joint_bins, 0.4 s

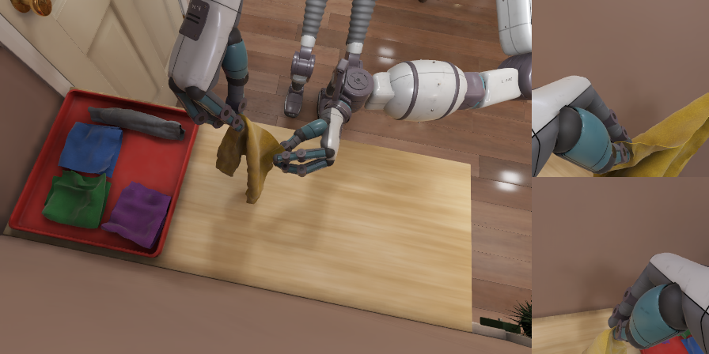R joints 144 57 -98 112 69 -79 97, 774 -243 371, 18 28 -94, 83 -56 0, 0, tips 18 52 153, 30 61 154, 4 61 155. L joints 87 30 -84 112 149 54 -11, 749 -159 173, 45 -89 -10, -88 -43 -17, 0, tips 20 -51 153, 30 -64 155, 6 -61 154. Torso joints 400. Base. Camera 980 -177 765, -29 -1 -96, -14 99 3

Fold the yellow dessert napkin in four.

126 133 131 126 133 139 108 0 128 128 128 128 128 128 128 128 128 135 145 132 118 122 58 148 0 128 128 128 128 128 128 128 128 128 128 128 128 128
